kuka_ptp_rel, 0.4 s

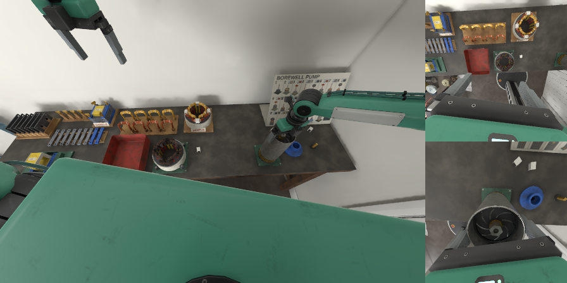R joints 96 48 -117 114 84 -68 -140, 511 -234 198, 0 -1 -100, 44 -90 0, 102. L joints -15 121 30 113 122 -88 36, 460 385 525, 0 0 -100, 0 -100 0, 110. Torso joints 750. Base. Camera 121 12 745, 49 9 -86, 18 -98 0

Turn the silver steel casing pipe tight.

R: PTP_REL {A1 -0.69, A2 0.16, A3 0.89, A4 0.25, A5 -0.80, A6 -0.66, A7 46.07}
R: GRIP(94.0)
